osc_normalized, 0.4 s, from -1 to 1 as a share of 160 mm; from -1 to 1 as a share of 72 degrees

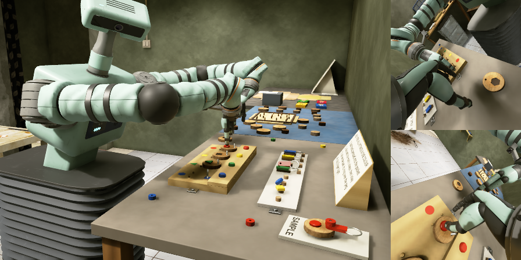R 497 151 841, 1 -2 -100, -17 99 -2, 18, tips 12 18 104, 13 61 106, 5 36 63. L 501 277 883, 0 0 -100, 18 98 0, 42, tips 13 -2 105, 13 -77 105, 5 -37 63. Base. Camera 776 -846 1118, -35 91 -23, 93 37 1

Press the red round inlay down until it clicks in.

[0.005, -0.001, 0.121, 0.000, 0.000, 0.000, 0.56, 0.007, 0.000, 0.008, 0.000, 0.000, 0.000, 0.000, 0.000, 0.000, 0.003, 0.001, -0.002, 0.000, 0.000, 0.000, -0.05, 0.000, 0.000, 0.000, 0.000, 0.000, 0.000, 0.000, 0.000, 0.000, 0.000, 0.000, 0.000]
